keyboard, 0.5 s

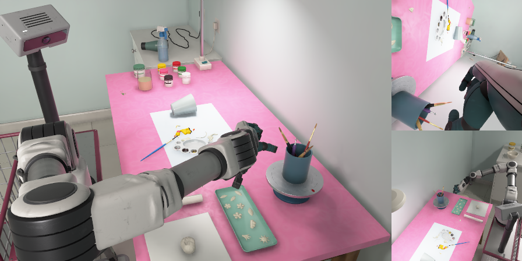R 179 522 756, 80 39 45, -52 9 85, 25, tips 17 19 107, 16 75 107, 6 44 74, -10 40 66. Camera 1518, -1 54 84, 100 1 0

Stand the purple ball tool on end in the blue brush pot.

esc
